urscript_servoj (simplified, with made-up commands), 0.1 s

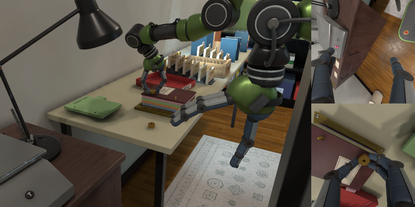R joints 27 9 69 -24 -110 -40, 388 -410 893, 0 0 -100, 98 19 0, 21, tips 0 -19 146, 12 21 147, -12 18 146. L joints -14 -49 136 1 -91 14, 233 219 1026, 59 -1 -81, -81 0 -59, 126, tips 0 75 145, 12 -74 147, -12 -74 147. Torso joints 838. Base. Camera 306 674 1286, 6 -92 -39, -100 -8 3
right: servoj([0.4731, 0.1565, 1.2053, -0.4268, -1.9157, -0.7024])
right: rq_move(212)
right: set_thumb([0.000, -0.019, 0.146])
right: set_index([0.012, 0.021, 0.147])
right: set_middle([-0.012, 0.018, 0.146])
left: servoj([-0.2501, -0.8604, 2.3744, 0.0103, -1.5807, 0.2450])
left: rq_move(0)
left: set_thumb([0.000, 0.075, 0.145])
left: set_index([0.012, -0.074, 0.147])
left: set_middle([-0.012, -0.074, 0.147])
set_torso([0.838])
set_base([0.000, 0.000, 0.0000])

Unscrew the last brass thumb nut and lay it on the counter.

right: servoj([0.4256, 0.0854, 1.2968, -0.5973, -1.7189, -1.0936])
right: rq_move(246)
right: set_thumb([0.000, -0.010, 0.142])
right: set_index([0.012, 0.011, 0.144])
right: set_middle([-0.012, 0.014, 0.144])
left: servoj([-0.2457, -0.8608, 2.3742, 0.0100, -1.5802, 0.2407])
set_base([0.000, 0.000, 0.0001])
